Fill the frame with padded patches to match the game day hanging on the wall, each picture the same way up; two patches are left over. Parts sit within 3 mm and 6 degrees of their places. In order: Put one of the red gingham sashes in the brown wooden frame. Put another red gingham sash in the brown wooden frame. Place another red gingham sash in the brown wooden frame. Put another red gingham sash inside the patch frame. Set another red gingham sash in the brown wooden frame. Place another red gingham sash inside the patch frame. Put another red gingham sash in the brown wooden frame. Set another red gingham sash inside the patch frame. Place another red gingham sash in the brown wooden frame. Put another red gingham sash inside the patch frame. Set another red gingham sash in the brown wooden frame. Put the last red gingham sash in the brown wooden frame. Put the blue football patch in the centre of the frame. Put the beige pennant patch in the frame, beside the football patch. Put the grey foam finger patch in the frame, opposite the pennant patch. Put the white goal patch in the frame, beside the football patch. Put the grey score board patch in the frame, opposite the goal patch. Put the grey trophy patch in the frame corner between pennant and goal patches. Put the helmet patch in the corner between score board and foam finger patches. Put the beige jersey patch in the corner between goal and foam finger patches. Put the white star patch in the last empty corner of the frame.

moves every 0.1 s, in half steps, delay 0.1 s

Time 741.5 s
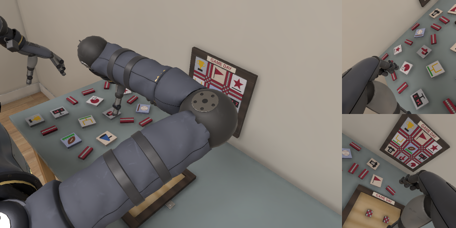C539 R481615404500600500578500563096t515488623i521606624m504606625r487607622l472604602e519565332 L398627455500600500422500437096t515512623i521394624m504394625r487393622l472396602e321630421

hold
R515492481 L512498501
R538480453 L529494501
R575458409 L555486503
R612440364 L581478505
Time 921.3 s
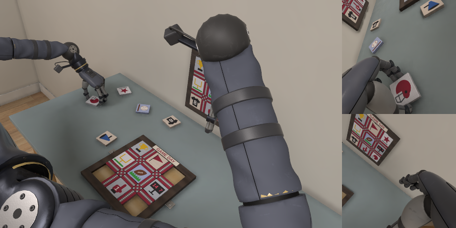C539 R534583359500600500564500577096t515488623i521606624m504606625r487607622l472604602e535578274 L428674489499600500407499537054t515489624i524420626m506420625r491460566l479461559e349604453

L500480498m500503500r499500497l500500498
L504460493500498498500t500495500i500501500r500500497
L516444469500490498500i500502500r500500497l500500498
L529442437500484500500r500499498l500499498
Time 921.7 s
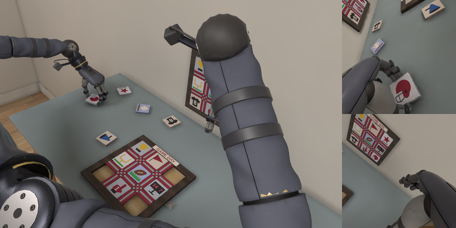C539 R534583359500600500564500577096t515488623i521606624m504606625r487607622l472604602e535578274 L428670488500600500407500536053t515487624i523419626m506420626r490460563l479461557e348602452

L543458405500476502500e469472491
L554480383500470500500e477476492
L558492376498468500500e494480499
L558496378498468500500e511484505
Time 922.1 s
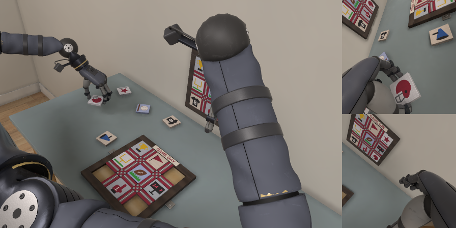C539 R534583359500600500564500577096t515488623i521606624m504606625r487607622l472604602e535578274 L435661473499600501403499523053t515487624i523419626m506420626r490459561l478460556e341597450

L555498380498470500500
Re500500500 L553500381498470500500e540510514
L555500381499468498500
L558500378500466498500
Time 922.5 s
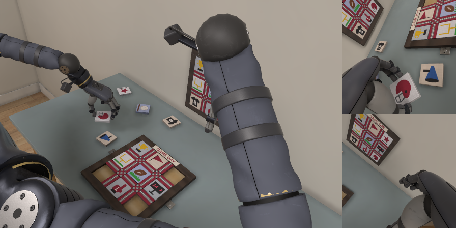C539 R534583359500600500564500577096t515488623i521606624m504606625r487607622l472604602e535578274 L448661444499600500400499499053t515487624i523419626m506420626r490459561l478460556e347595452

L560498377500466500500
L562498377500466500500
L563500375500466500500e661534499
L561500375499466498500e674534478
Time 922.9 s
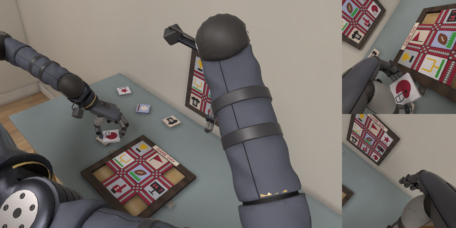C539 R534583359500600500564500577096t515488623i521606624m504606625r487607622l472604602e535578274 L460660418499600500403499475053t515487624i523419626m506420626r490459561l478460556e370602456

L559500374500466498500e679536456
L559500374500466500500e679536431
L559502374500466500500e670536409
L559508374500468500500e654534389
